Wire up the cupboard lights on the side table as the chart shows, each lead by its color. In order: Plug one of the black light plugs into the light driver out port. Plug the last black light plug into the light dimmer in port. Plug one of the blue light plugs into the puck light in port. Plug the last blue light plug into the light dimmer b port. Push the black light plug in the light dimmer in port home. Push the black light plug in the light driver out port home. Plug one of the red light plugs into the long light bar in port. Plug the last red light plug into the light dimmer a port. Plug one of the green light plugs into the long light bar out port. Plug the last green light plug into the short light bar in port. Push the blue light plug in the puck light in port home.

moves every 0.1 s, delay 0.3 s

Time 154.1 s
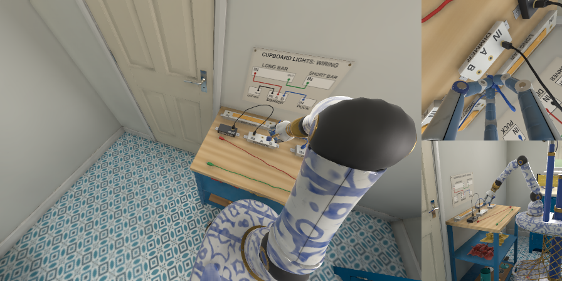C552 R581638370498581558505442581006t500493644i512504646m489503646e547534282

hold
hold
hold
hold
R500501500501500500500
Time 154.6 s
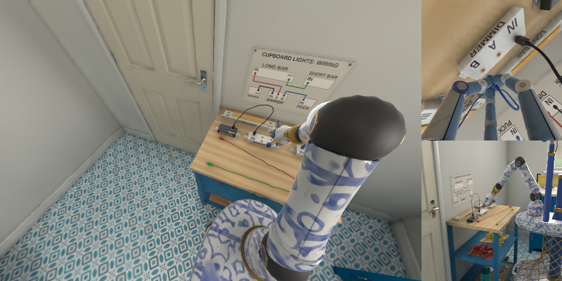C552 R583644370501580560500440580006t500493644i512504646m489503646e549536286

R500503499503500499500
R500504499504500499500
R500505499504500499500
R501504499503500499500
R501505499
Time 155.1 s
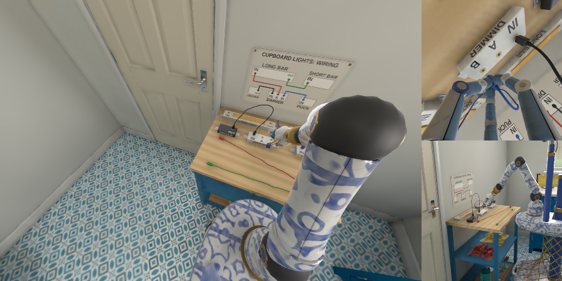C552 R583645370501578563500437578006t500493644i512504646m489503646e550536287

R500505500
R500504500
R500503500
R500504500501500500500
R500504500
